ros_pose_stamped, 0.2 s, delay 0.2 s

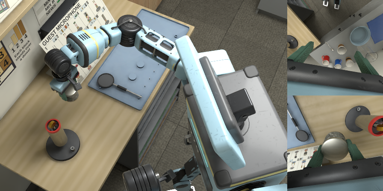R 502 -386 269, -1 0 -100, 69 72 -1, 58. L 337 144 454, 0 0 -100, 0 100 0, 110. Base. Camera 388 359 1464, -12 -48 -87, -97 24 1
right_pose: {position: {x: 0.5018, y: -0.3863, z: 0.2695}, orientation: {x: -0.374, y: -0.927, z: 0.003, w: 0.006}}
right_gripper: {position: 0.0582}
left_pose: {position: {x: 0.3366, y: 0.1436, z: 0.4539}, orientation: {x: 0.000, y: 1.000, z: 0.000, w: 0.000}}
left_gripper: {position: 0.1100}
base: {forward: 0.0000, left: 0.0000, turn_left: 0.000}

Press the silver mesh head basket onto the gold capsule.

right_pose: {position: {x: 0.5731, y: -0.3028, z: 0.2915}, orientation: {x: -0.374, y: -0.927, z: 0.003, w: 0.003}}
right_gripper: {position: 0.0483}
left_pose: {position: {x: 0.3363, y: 0.1438, z: 0.4542}, orientation: {x: 0.000, y: 1.000, z: -0.001, w: 0.000}}
